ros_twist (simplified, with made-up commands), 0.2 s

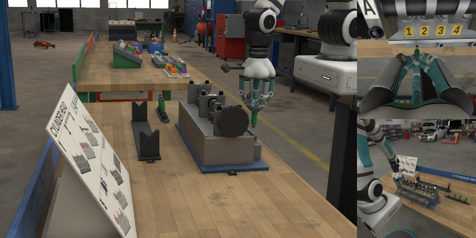R 385 124 169, 0 0 -100, -83 -56 0, 5, tips 0 -9 146, 10 -3 146, 6 9 147, -6 9 146, -9 -2 147. Base. Camera 825 1316 466, -16 -95 -26, -99 17 1

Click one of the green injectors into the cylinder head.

twist: {linear: {x: 0.000, y: 0.000, z: 0.000}, angular: {x: -0.01, y: 0.01, z: 0.00}}
gripper: {position: 0.011}
thumb: {thumb_x: 0.000, thumb_y: 0.000, thumb_z: 0.000}
index: {index_x: 0.000, index_y: 0.000, index_z: 0.000}
middle: {middle_x: 0.000, middle_y: 0.000, middle_z: 0.000}
ring: {ring_x: 0.000, ring_y: 0.000, ring_z: 0.000}
little: {little_x: 0.000, little_y: 0.000, little_z: 0.000}
cmd_vel: {linear: {x: 0.000, y: 0.000}, angular: {z: 0.00}}
